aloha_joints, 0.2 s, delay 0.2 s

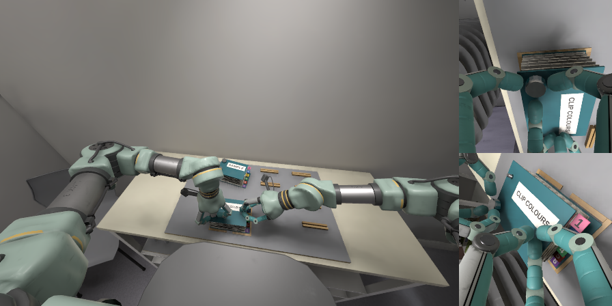R joints 81 40 -114 117 -98 22 -28, 397 -4 88, 0 77 -64, 0 -64 -77, 5, tips 0 -11 147, 9 4 146, -9 4 146. L joints 76 33 -92 126 -140 108 85, 367 110 84, 0 0 -100, 90 44 0, 31, tips 0 23 132, 20 -12 133, -20 -12 132. Torso joints 368. Base. Camera 108 12 630, 74 11 -67, 15 -99 0
[1.331, 0.578, -1.611, 2.208, -2.435, 1.880, 1.486, 0.22, 0.000, 0.023, 0.132, 0.020, -0.012, 0.133, -0.020, -0.012, 0.132, 1.420, 0.704, -1.981, 2.046, -1.711, 0.377, -0.483, 0.03, 0.000, -0.011, 0.147, 0.009, 0.004, 0.146, -0.009, 0.004, 0.146, 0.368, 0.000, 0.000, 0.000]

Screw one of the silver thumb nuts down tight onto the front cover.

[1.163, 0.567, -1.402, 2.211, -2.624, 2.135, 2.408, 0.21, 0.000, 0.023, 0.132, 0.020, -0.012, 0.133, -0.020, -0.012, 0.132, 1.418, 0.703, -1.982, 2.045, -1.710, 0.379, -0.483, 0.06, 0.000, -0.010, 0.147, 0.010, 0.008, 0.148, -0.011, 0.009, 0.149, 0.367, 0.000, 0.000, 0.000]
